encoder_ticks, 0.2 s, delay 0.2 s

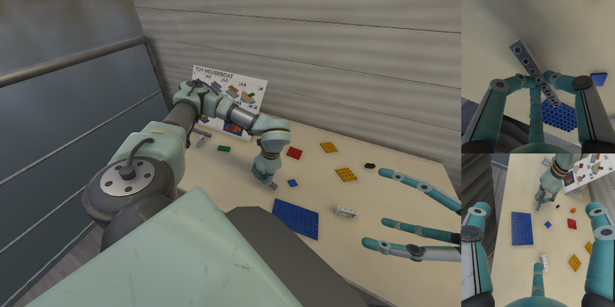R joints 53 41 -32 126 -104 93 -135, 387 -62 259, -4 82 -56, 100 3 -2, 142, tips 0 -82 147, 71 41 147, -71 41 147. L joints 80 51 -94 125 -135 101 45, 396 220 48, 2 0 -100, 100 0 2, 9, tips 0 18 146, 6 -8 142, -5 -8 142. Torso joints 283. Base. Camera 77 59 576, 44 49 -75, 75 -67 0
2655,2519,1681,3482,866,3102,512,142,0,-82,147,71,41,147,-71,41,147,2959,2624,976,3476,515,3196,2559,9,0,18,146,6,-8,142,-5,-8,142,283,0,0,2048

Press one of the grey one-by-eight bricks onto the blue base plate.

2655,2519,1681,3481,866,3102,512,142,0,-82,147,71,41,147,-71,41,147,3003,2596,945,3508,491,3177,2416,0,0,-5,134,-9,5,129,9,6,130,283,0,0,2048
